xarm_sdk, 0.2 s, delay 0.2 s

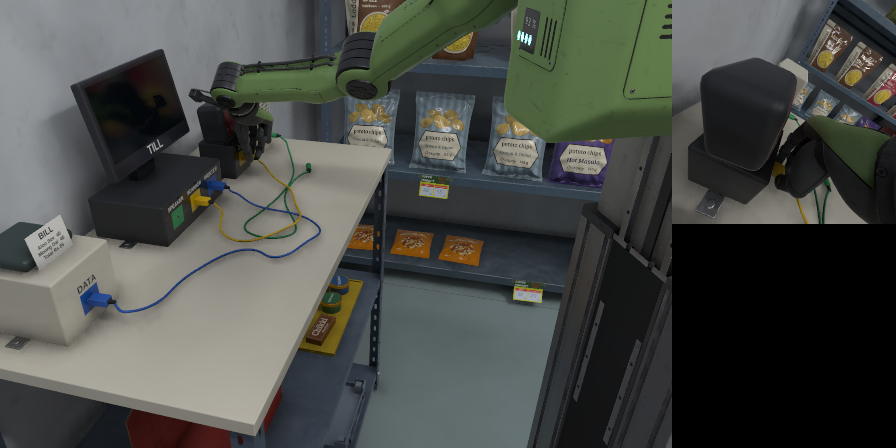R 395 -682 48, 5 -7 -100, -50 -87 4, 10, tips 12 33 124, 23 60 125, 5 55 125, -10 44 56. Base. Camera 409 526 539, -15 -86 -49, -99 17 0
arm.set_servo_cartesian([395.1, -682.4, 48.2, 177.7, -4.4, -29.6])
arm.set_gripper_position(85)
arm.move_thumb(12.4, 33.1, 123.7)
arm.move_index(23.0, 60.3, 125.0)
arm.move_middle(5.3, 55.2, 124.8)
arm.move_ring(-10.0, 43.6, 55.6)
base.move(0.0, 0.0, 0.0)

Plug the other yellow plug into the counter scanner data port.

arm.set_servo_cartesian([389.6, -680.7, 48.6, 174.3, -6.2, -28.2])
arm.set_gripper_position(264)
arm.move_thumb(15.1, 23.6, 124.6)
arm.move_index(23.4, 69.9, 125.4)
arm.move_middle(6.6, 69.9, 125.6)
arm.move_ring(-9.9, 41.3, 64.9)
base.move(0.8, 0.0, 0.3)
